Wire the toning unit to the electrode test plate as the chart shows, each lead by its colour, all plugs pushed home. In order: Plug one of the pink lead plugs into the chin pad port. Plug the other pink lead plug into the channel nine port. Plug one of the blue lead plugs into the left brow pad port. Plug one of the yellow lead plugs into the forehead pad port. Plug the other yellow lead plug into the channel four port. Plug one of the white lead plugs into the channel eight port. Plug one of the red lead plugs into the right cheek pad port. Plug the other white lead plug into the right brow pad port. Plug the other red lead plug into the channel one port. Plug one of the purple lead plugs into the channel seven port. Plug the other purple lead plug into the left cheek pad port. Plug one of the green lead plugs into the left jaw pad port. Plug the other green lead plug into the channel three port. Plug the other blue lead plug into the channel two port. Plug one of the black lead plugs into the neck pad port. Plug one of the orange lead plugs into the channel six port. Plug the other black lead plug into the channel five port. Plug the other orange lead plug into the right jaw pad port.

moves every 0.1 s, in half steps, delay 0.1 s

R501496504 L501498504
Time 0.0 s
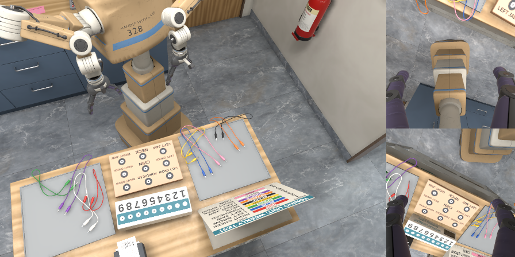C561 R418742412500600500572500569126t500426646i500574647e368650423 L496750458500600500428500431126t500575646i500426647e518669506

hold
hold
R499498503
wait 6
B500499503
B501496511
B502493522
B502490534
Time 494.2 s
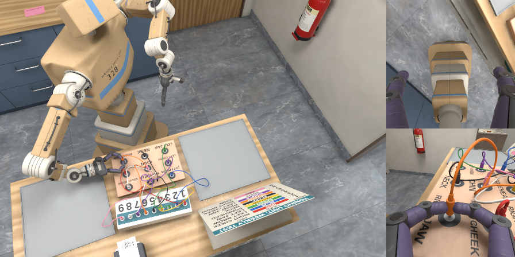C561 R428816377587525543545499410005t500489630i500510631e368743342 L480781454500600500474500403126t500575646i500426647e475700507

R499522503
R497520502e499522506
R498514501
R498512501
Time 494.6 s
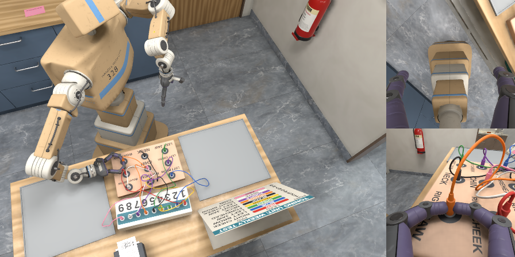C561 R428818377587525543545499411005t500489629i500510630e369746343 L480781454500600500474500403126t500575646i500426647e475699507

R498504501
R497496502
R497494502
hold
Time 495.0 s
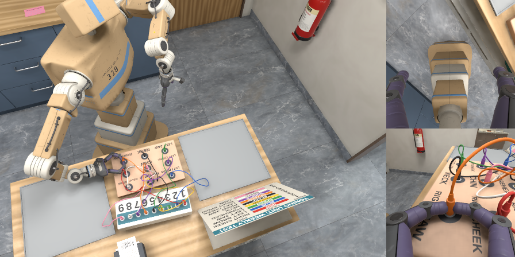C561 R428818377587526543545499410005t500489630i500510631e368745343 L480781454500600500474500403126t500575646i500426647e475700507

hold
R499496503t500513492i500479486
R499498503t500506495i500489492
Rt500497499i500501498
Rt500493500i500507500
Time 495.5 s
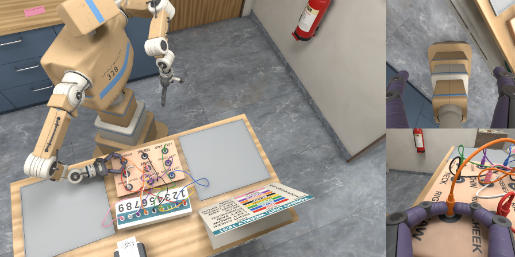C561 R428818377587526543545499410006t500488629i500510630e368745343 L480781454500600500474500403126t500575646i500426647e475699507

Rt500493502i500508501
Rt500495501i500508501
Rt500499500i500503500
hold
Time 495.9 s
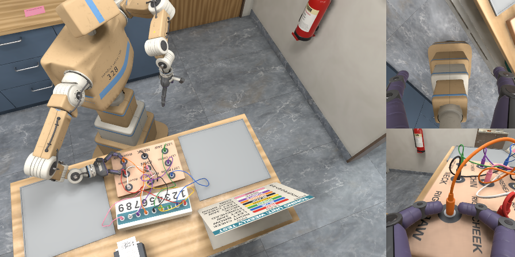C561 R428818377587526543545499410021t500481630i500518631e368745343 L480781454500600500474500403126t500575646i500426647e475699507

Ri500499500
R492490498
R473474489
R454454483
R442432479
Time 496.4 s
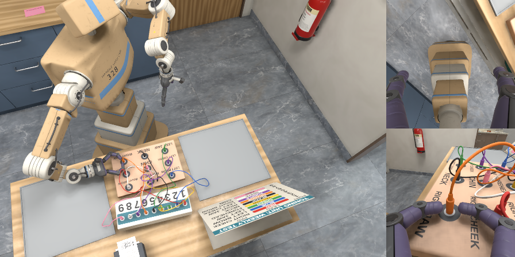C561 R426816375587526543545499410020t500482630i500518630e367743343 L480781454500600500474500403126t500575646i500426647e475699507

R444412482508506504500t500489501i500511500
R454394490525520519500t500483506i500523512
R466386489535530530500t500481512i500523515
R476384475530536533500t500486512i500515511
